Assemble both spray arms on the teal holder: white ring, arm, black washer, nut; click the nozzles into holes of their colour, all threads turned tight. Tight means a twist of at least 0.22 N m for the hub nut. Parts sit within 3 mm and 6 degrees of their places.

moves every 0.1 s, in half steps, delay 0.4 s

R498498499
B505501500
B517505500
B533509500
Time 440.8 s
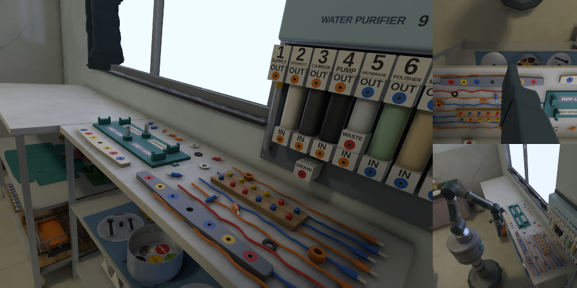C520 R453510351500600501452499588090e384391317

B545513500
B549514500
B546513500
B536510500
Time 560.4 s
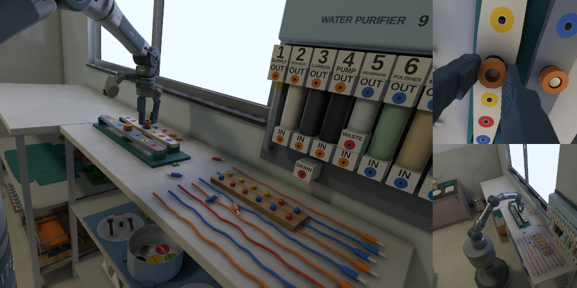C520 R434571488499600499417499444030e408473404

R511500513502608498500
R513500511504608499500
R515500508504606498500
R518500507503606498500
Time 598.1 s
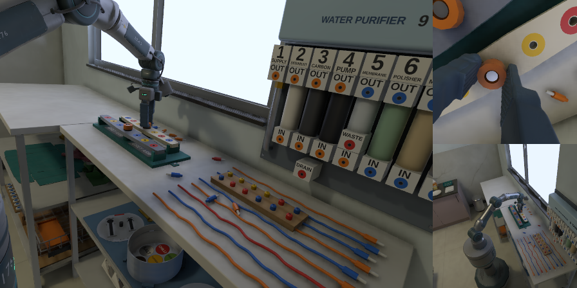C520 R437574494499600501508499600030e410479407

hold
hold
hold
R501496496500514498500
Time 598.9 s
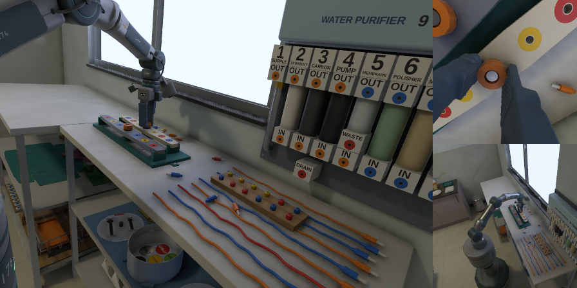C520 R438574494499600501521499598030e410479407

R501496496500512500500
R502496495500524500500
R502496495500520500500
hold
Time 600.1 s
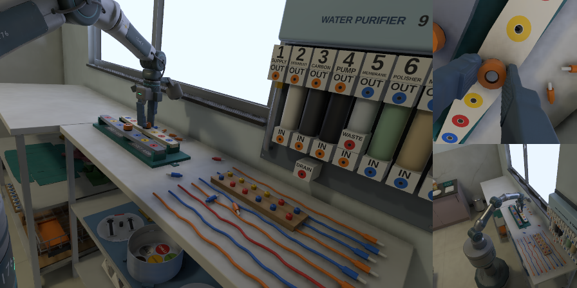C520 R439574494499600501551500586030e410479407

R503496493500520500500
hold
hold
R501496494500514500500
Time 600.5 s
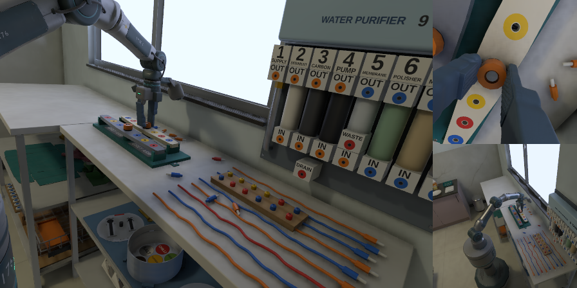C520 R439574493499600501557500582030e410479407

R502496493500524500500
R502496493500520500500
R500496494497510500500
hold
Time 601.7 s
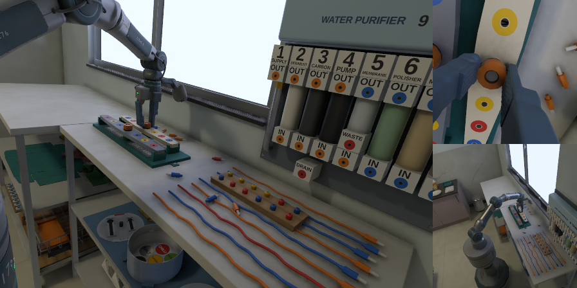C520 R440574493499600501572500569044e411479407

R519440474501502499500
R544452448503504497486
R567466425504508496500
R581478411505510494500
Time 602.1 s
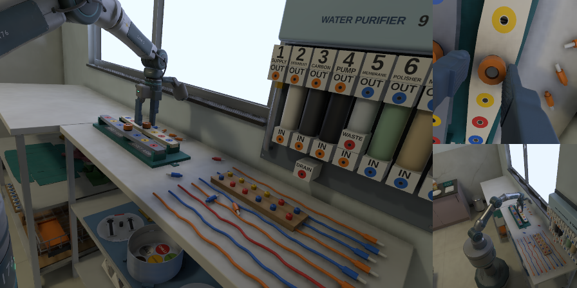C520 R440569493499600501573500569044e411477406

R585488407507510492500
R587492406506510492500
R586496405505512491500
R587498405505512489500
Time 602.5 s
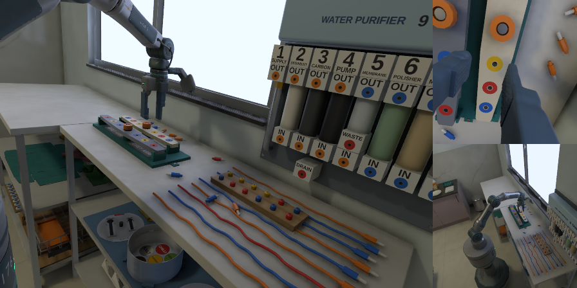C520 R453562479502600504576496565029e414466395

R586500406507512490500
R588502406506514490500
R587506407506514490500
R586506408504512488500
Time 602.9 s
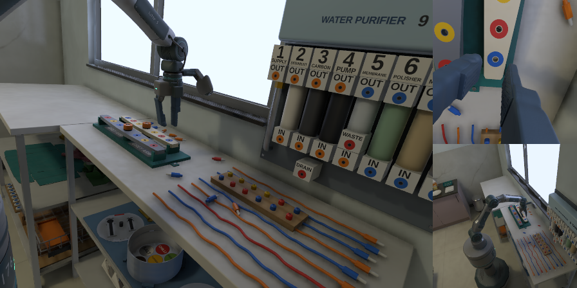C520 R469562463508599507580489559030e418459385

R586510407504512488500
R584512407505512489500
R584518407504510491500
R578524412503508493500
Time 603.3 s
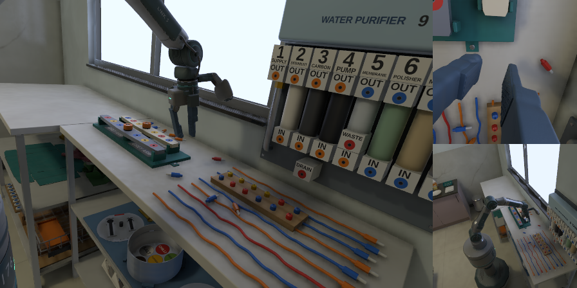C520 R488563444516598512584481550030e423454374

R562530433502506494500
R538528456501504496500
R517516478
R504504493499502497500
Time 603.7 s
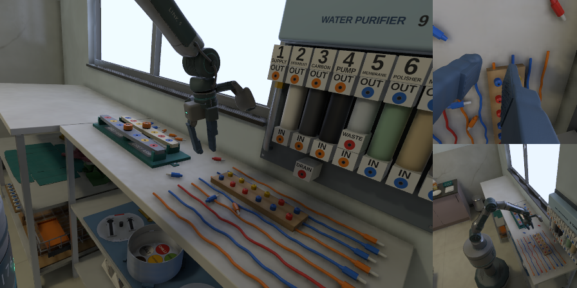C520 R508567423524596513586473542030e431453364

hold
hold
R498498499
hold
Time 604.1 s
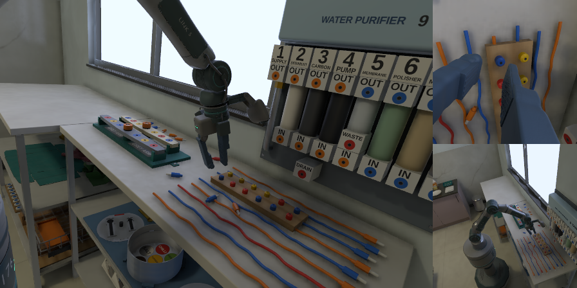C520 R513572417526596513587471540030e434454363

hold
R498498499
hold
R498498499
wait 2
R511506505500500500489
R522514509
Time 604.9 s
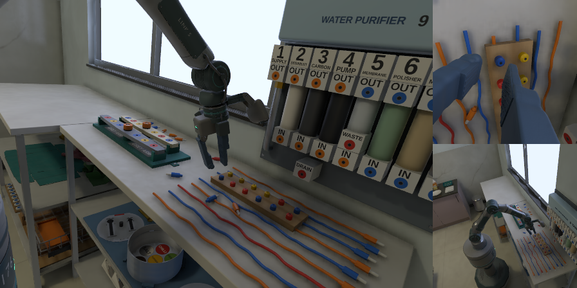C520 R513572417526596513587471540030e434454363

R519522508
R506524502
R499528498
R499530498
R499532498
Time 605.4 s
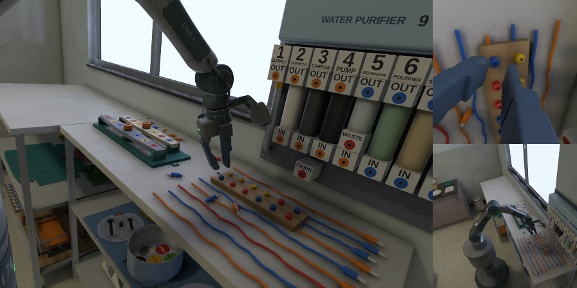C520 R516574419526596513587471540018e436456365

R498528499
R498518499
R498504499501498498489
hold
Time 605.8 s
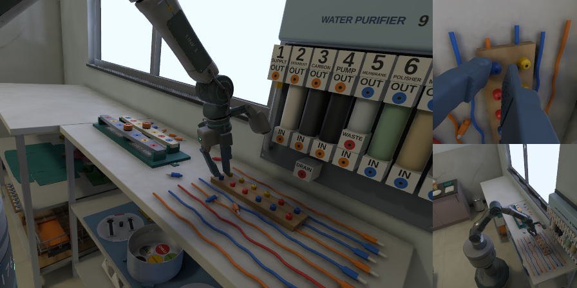C520 R517581419526596513587471540019e439459366

R499498498502500501500
hold
R499498498500500500500
hold
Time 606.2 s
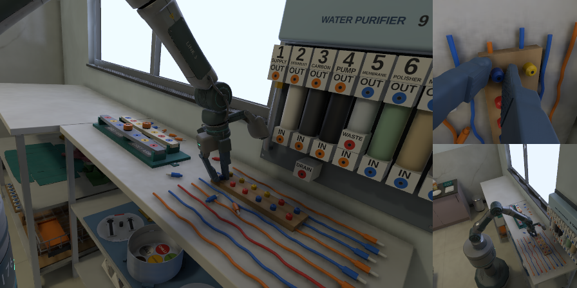C520 R517584419526596513586470541015e440461367

R498494499
R498480499
R498460501
R484440512500496500500
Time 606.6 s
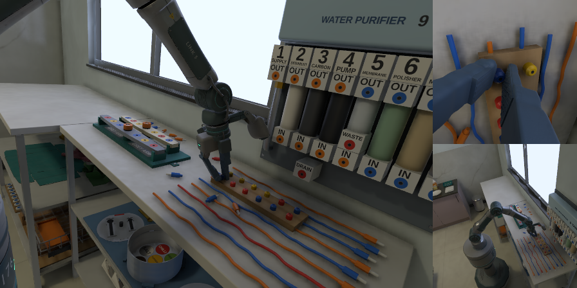C520 R517584419526596513587471541012e440461367

R466432529500492500500
R438438556501488498500
R415452577501484496500
R402466591501480496500
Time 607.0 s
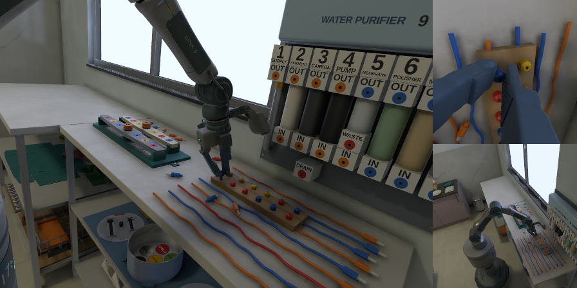C520 R515577420526596514586471541012e437458366

R400478592503478499500
R400488592503478499500
R400496590503478499500
R400504590503478499500
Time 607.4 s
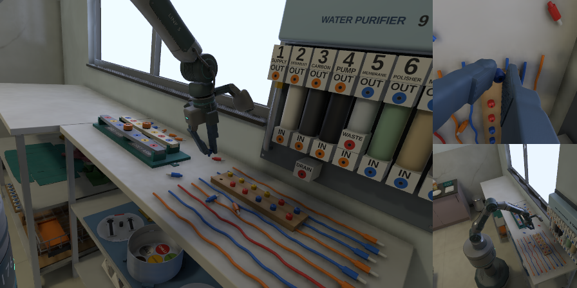C520 R500567434527595517580468551012e426452368

R404510586504482500500
R422518570504486500500
R446522546502492501500
R474516521502496501500
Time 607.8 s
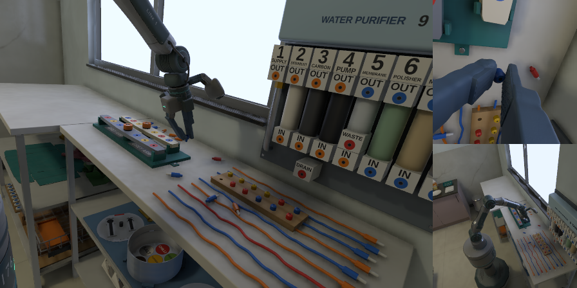C520 R479566454525594522571467562012e417452375

hold
R500498497
hold
hold
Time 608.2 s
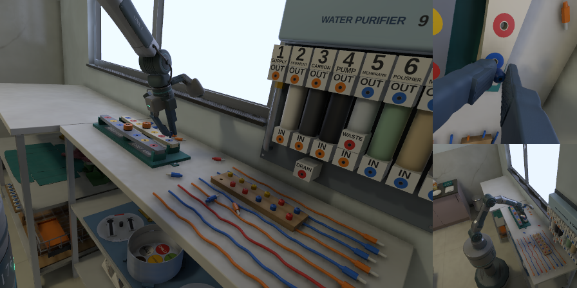C520 R467570464524594524567466566012e414454381

hold
R501496496
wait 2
R500496497
hold
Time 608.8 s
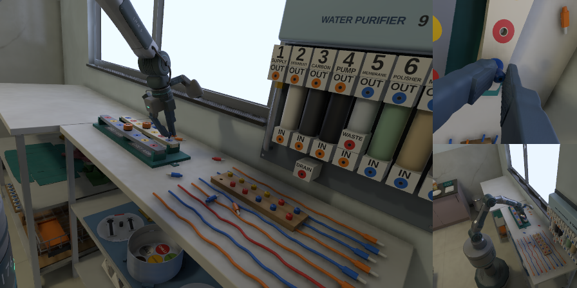C520 R467571465523594525567466566012e414454381

hold
R501498498502500494500
R500500500504498491500
R497502501503498492500
R497506498
R498510499
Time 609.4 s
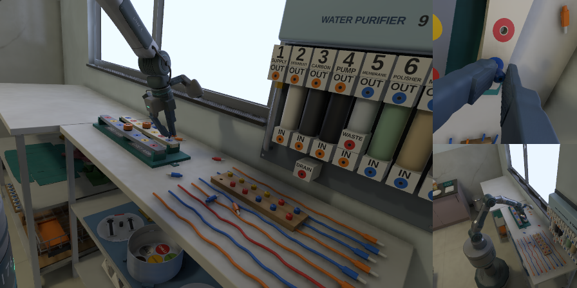C520 R467570465523594525567466566012e414454381

R499514497
R499518497
R498522496
R498530496
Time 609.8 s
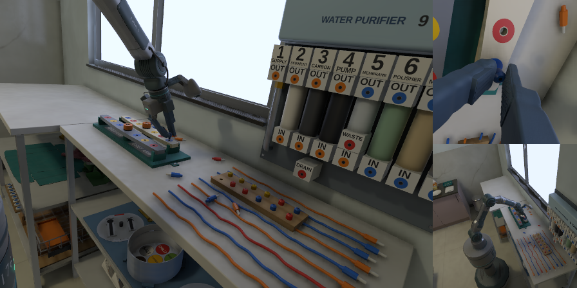C520 R467572465528592526564462566012e413454382

R498534496
R498534496
R498522496
R498510496
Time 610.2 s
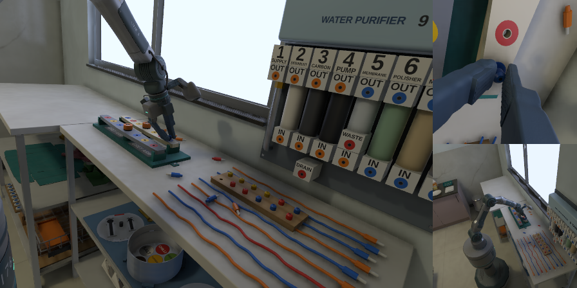C520 R467574465528592527564461566012e414455383

R498498496
R498494496
hold
hold
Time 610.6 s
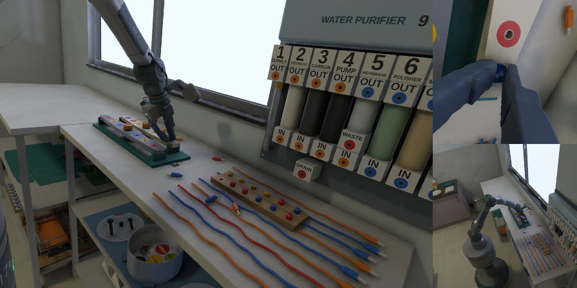C520 R467575465528592527564461566012e414456383

hold
R498494496502500501510
R498494496502500501506
hold
hold
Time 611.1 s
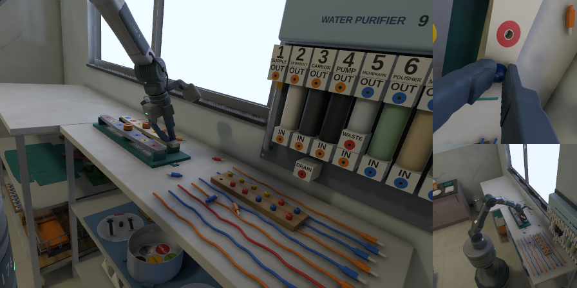C520 R467575465528592526564462566013e414455383

R499500497
R498484499
R502470494
R517456478500502500500
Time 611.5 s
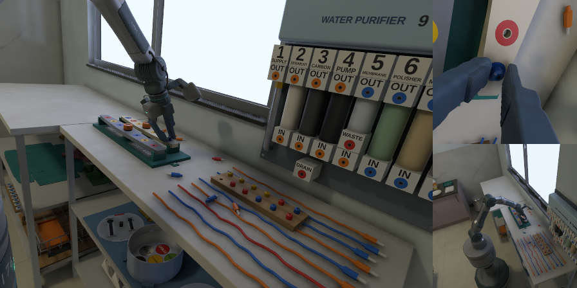C520 R467574465527592527565462566019e414455382

R538456455500506500508
R563466432499512502500
R580480414498514503500
R592490406497516505500
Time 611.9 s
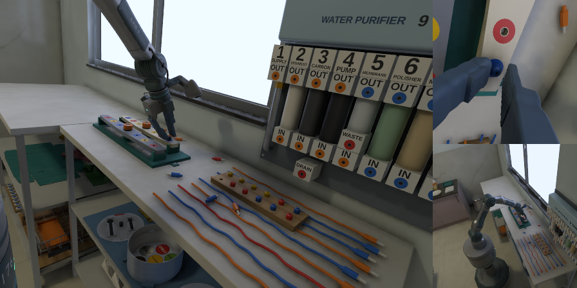C520 R468569463527592527565462566019e413453380

R592496404497520505500
R594502404496522502500
R593508404496520503500
R592512404496520503500
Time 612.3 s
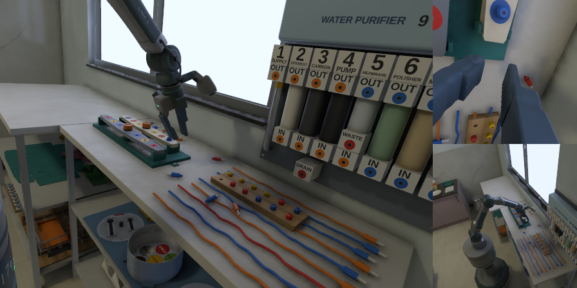C520 R484565448527593523572464560027e418450371

R592518407498520504500
R591524410498518504500
R586532417497514503500
R568534437497510501500
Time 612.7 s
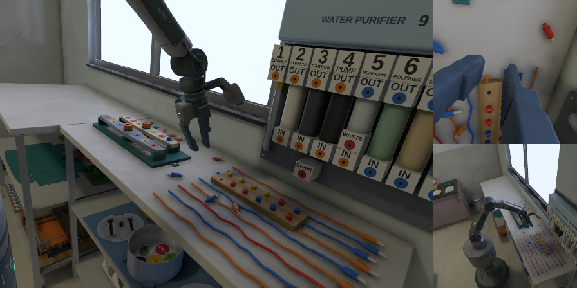C520 R501566431527595518580467551027e425450367

R544534462
R520522483
hold
hold
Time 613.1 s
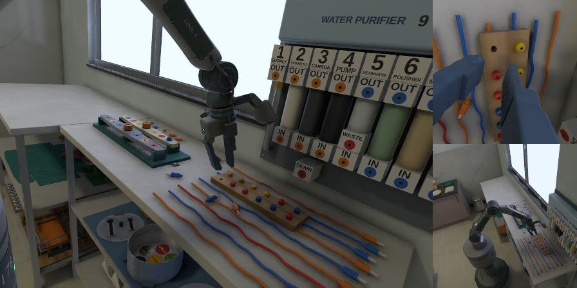C520 R521573412526596514587471541027e439457361

hold
R498498499
hold
R498498499
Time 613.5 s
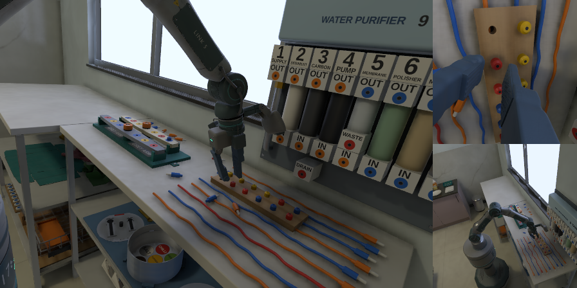C520 R524576410526596513587471540027e441458361

R498498501
hold
R498498499
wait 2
R502504501500500500492
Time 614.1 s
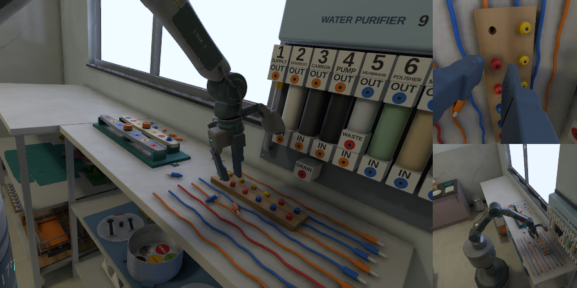C520 R524576410526596513587471541027e441458361

R506510502
R506516502
R500518500
R496526499
R498528499
R500518500
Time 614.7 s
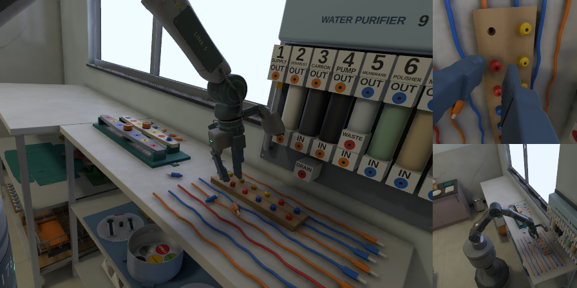C520 R525578410526596513587471541019e442460362

R499504498500502500489
hold
hold
R498498499
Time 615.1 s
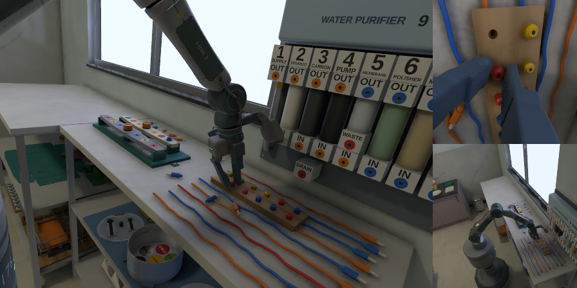C520 R525583411526596513587471541019e444462363

hold
hold
R498494499
R498478499
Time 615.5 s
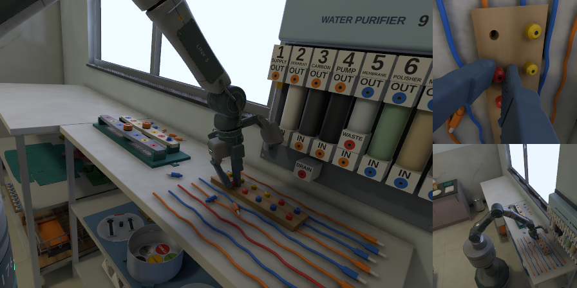C520 R525584410526596513587471540013e445462363

R496460501
R481444507501496498500
R461436520501494498500
R430440537501490498500
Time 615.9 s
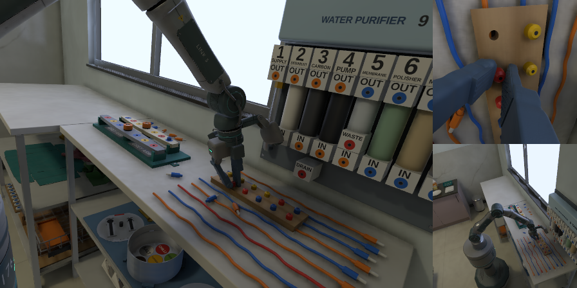C520 R525584411526596513587471540013e445462363

R405452550501486496500
R391466557501482496500
R386476559503482497500
R386486561503482497500
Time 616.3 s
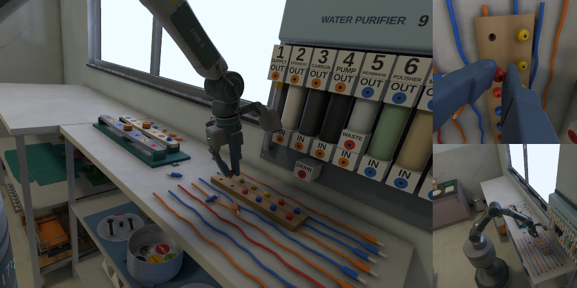C520 R521574412527595514586470542013e439457362

R386490561503480497500
R385496560502480496500
R386500560504480497500
R387506560504482497500
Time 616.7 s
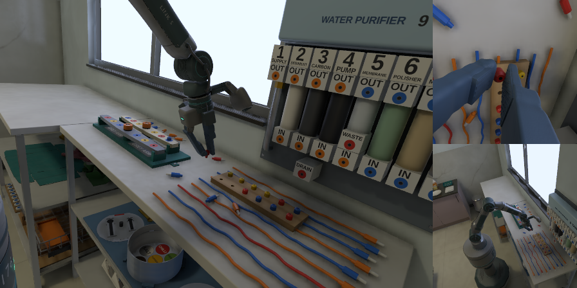C520 R500567424528594518579467551013e424448362

R391512555503486499500
R412518545503490499500
R441522529502494501500
R471516512502496501500
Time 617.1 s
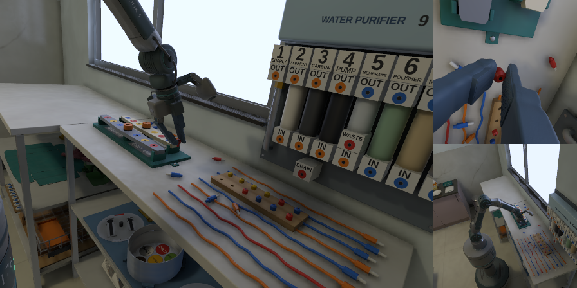C520 R477566436529593523570463561013e413444365

hold
hold
hold
hold
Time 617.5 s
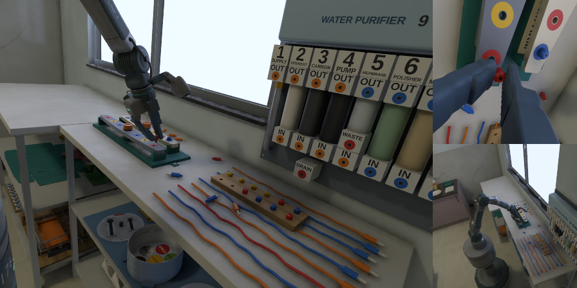C520 R458569446528592526565461565013e406444369

hold
hold
R501496498
hold
hold
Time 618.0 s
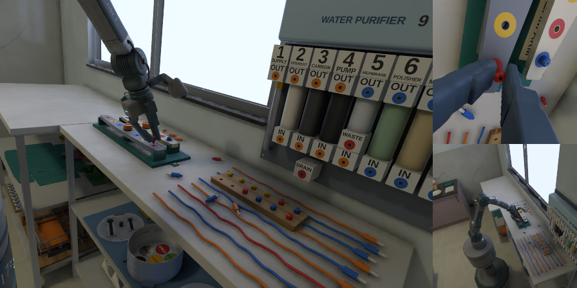C520 R457570447528592527565461566013e406445369

hold
R501500496501500503500
R501502496
R501504496501500503500
R499504497
R499508497
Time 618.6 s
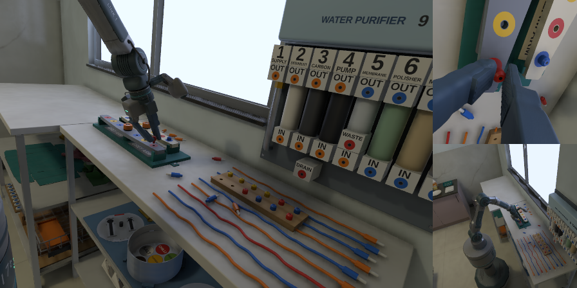C520 R457570447528592527565461566013e407445370

R499514497
R499518497
R499522497
R499528497
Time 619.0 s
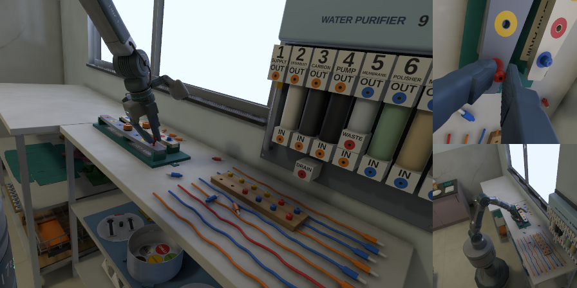C520 R458572446526593527565463566013e407445370

R499532497
R499528497
R498522496
R498510496
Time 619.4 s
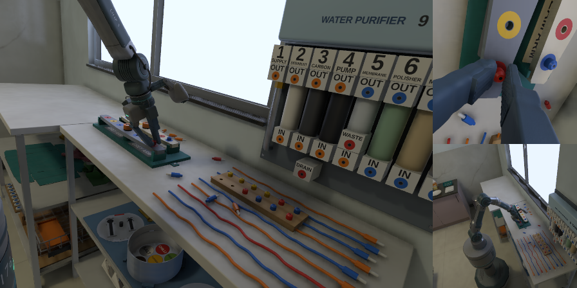C520 R458574446526593527565462566012e408446371

R498496496
R498494496
hold
hold
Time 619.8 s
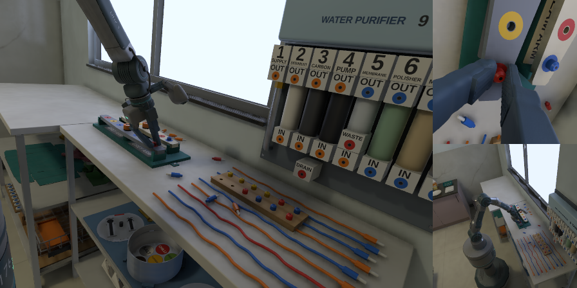C520 R458575447527592528565461565012e409447372

R498494496500500500510
R499494497500500500506
hold
hold
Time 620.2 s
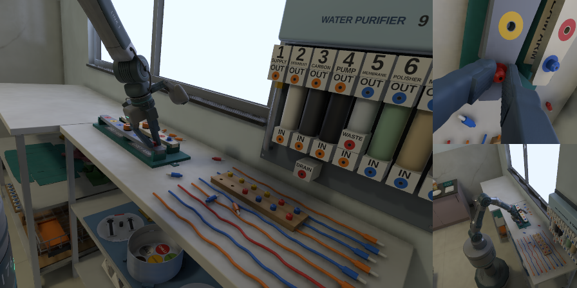C520 R458575447526593527565462566013e408446372

R499492497
R499476497
R511462491
R529456479500502500500
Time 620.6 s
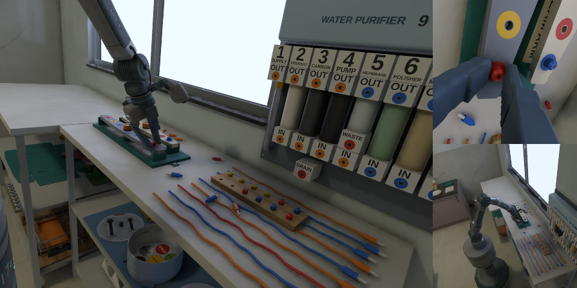C520 R458574446526593527566462566019e408446371

R556462463499506502508
R584472448499510502500
R601484438496512502500
R607492433496514502500
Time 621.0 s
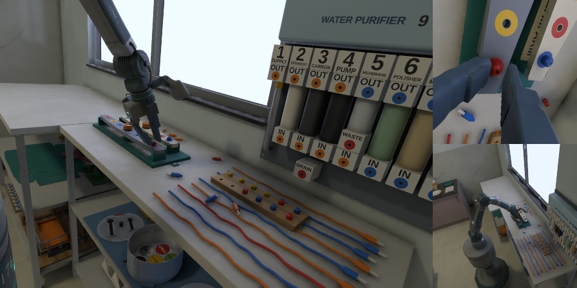C520 R458571446526593527565463566019e407445369

R606498434497516501500
R607500433499518502500
R606504432499518502500
R606508433496518503500
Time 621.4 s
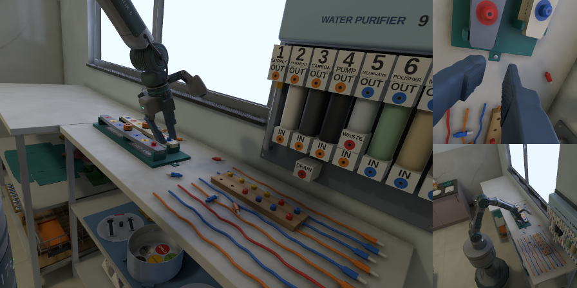C520 R474565437526593524570464562027e412444364

R604512435496518503500
R604516435497516501500
R603520434498516499500
R600526436497514501500
